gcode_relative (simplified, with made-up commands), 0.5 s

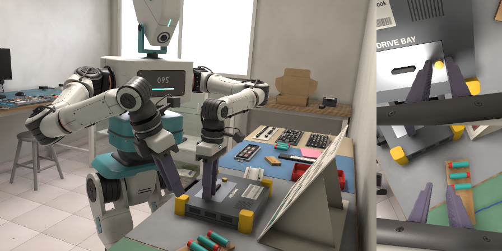R 546 -212 152, 5 42 -91, 99 -11 0, 28. L 459 -21 58, 0 0 -100, 45 -89 0, 28. Base. Camera 1172 -663 492, -77 59 -23, 60 80 5

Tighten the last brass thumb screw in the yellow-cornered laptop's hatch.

T2 G91 G1 X0.1 Y0.0 Z-0.1 A0.0 B0.0 C58.0 S0.4
